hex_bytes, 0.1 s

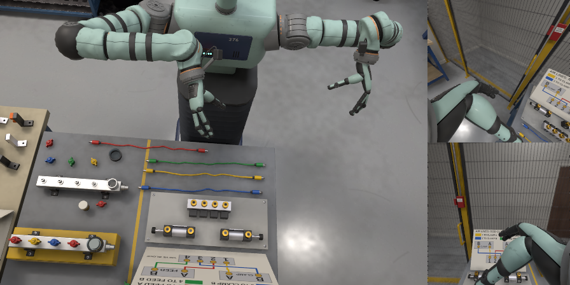R 57 808 436, 65 68 -34, -37 -11 -92, 81, tips 13 -10 103, 18 89 104, 3 90 105. L 421 825 522, -65 67 -36, -71 -37 60, 81, tips 13 10 103, 18 -89 104, 3 -89 105. Base. Camera 2120, 6 91 41, 100 -6 0

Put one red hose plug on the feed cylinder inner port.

80180280B800800800000800800800800800800800800800800800800800800800000800800800800800800800800800800800800
